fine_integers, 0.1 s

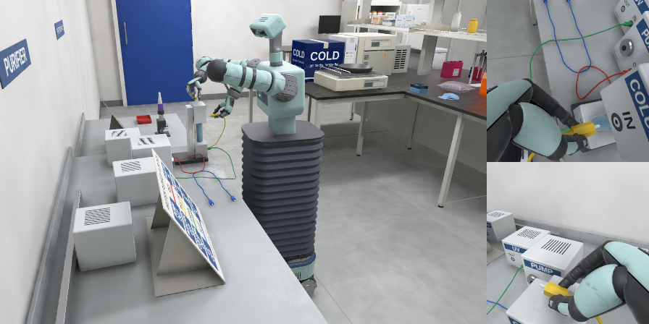R 417 28 1156, -12 69 -72, 98 17 0, 2, tips 14 29 104, 13 50 105, 6 37 54. L 326 36 1068, 74 -34 -58, 13 -78 62, 3, tips 13 -27 105, 13 -49 106, 6 -37 54. Base. Camera 605 1808 1582, -21 -90 -39, -97 23 1
41692,2834,115577,-15880,-18968,-6486,247,1350,2861,10422,1325,5004,10468,564,3731,5377,32630,3581,106768,23376,5144,9798,293,1279,-2730,10453,1326,-4850,10550,554,-3716,5384,0,0,0

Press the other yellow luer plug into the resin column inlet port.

41697,2835,114941,-15882,-18966,-6486,0,1397,3394,10290,1414,4345,10260,562,3734,5393,33216,3693,106747,23353,4999,9854,0,1373,-3426,10257,1433,-4108,10318,550,-3715,5394,0,-3,0
